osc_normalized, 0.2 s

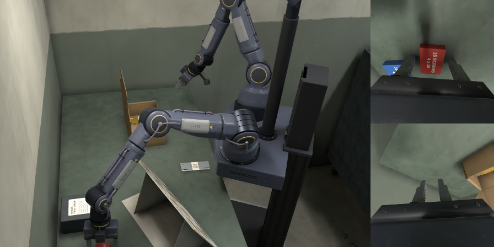R 441 -277 129, 53 -11 -84, 20 98 0, 26. L 437 649 19, -7 19 -98, -93 -36 0, 76. Base. Camera -34 1416 1307, 19 -75 -63, -96 -28 4

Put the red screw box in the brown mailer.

[0.000, 0.000, 0.000, 0.000, 0.000, 0.000, 0.53, 0.000, 0.000, 0.000, -0.001, 0.002, 0.013, -0.23, 0.000, 0.000, 0.000]
